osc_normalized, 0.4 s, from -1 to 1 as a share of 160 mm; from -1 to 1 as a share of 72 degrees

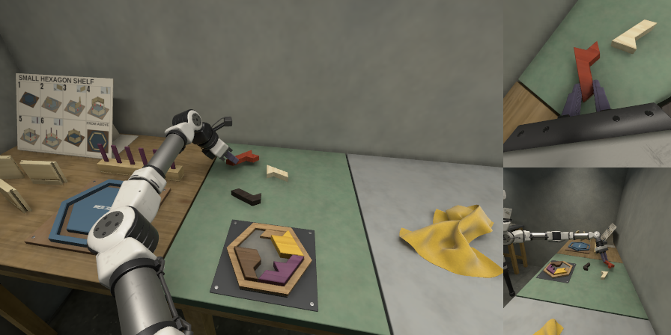R 961 -132 51, 23 -58 -78, -93 -36 0, 22. Base. Camera 255 -22 531, 78 -20 -59, -25 -97 0

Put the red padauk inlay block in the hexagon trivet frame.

[-0.404, -0.012, 0.084, 0.000, -0.001, -0.270, 1.00, 0.000, 0.000, 0.000]
